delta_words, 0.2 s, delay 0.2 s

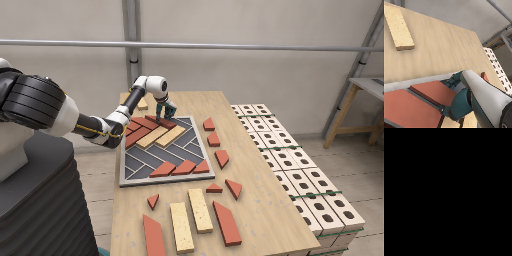R -90 678 1037, -12 98 -17, 54 21 82, 43, tips 15 18 124, 23 76 126, 6 77 125, -10 43 56, -22 42 51. Base. Camera 1616, 5 57 82, 100 -8 0

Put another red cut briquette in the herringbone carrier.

R right 1 up 3 away 1 tipaway 0 close 2t500499500i500501500m500500500r500500500l500500500 B500500500
